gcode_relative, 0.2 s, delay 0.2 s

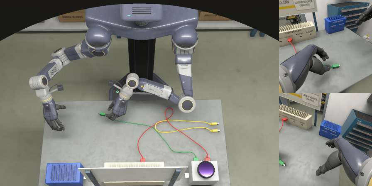R 401 -403 148, 0 37 -93, 100 0 0, 96, tips 15 -12 123, 21 106 124, 4 106 125, -13 107 122, -28 104 102. L 341 -174 76, -2 -53 -85, -100 4 0, 21, tips 15 -29 125, 23 -65 125, 6 -65 126, -10 -40 66, -21 -40 59. Base. Camera 1004 -3 1866, -40 0 -92, -1 100 0

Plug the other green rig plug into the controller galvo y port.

T2 G91 G1 X0.5 Y0.4 Z0.0 A0.1 B-0.4 C-0.3 S21.2
